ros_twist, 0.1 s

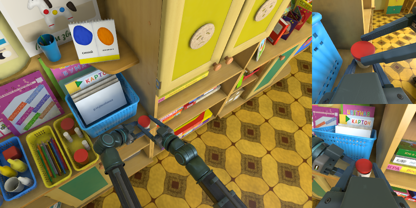R 807 -97 76, 93 15 -34, 16 -99 0, 53. L 817 -91 18, 14 -80 -58, -98 -18 0, 45. Camera 448 128 996, 39 -30 -87, -55 -83 4

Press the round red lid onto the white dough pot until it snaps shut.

right_twist: {linear: {x: 0.000, y: -0.003, z: -0.012}, angular: {x: 0.01, y: 0.06, z: -0.03}}
right_gripper: {position: 0.044}
left_twist: {linear: {x: 0.000, y: 0.001, z: 0.000}, angular: {x: 0.00, y: 0.00, z: 0.00}}
left_gripper: {position: 0.041}
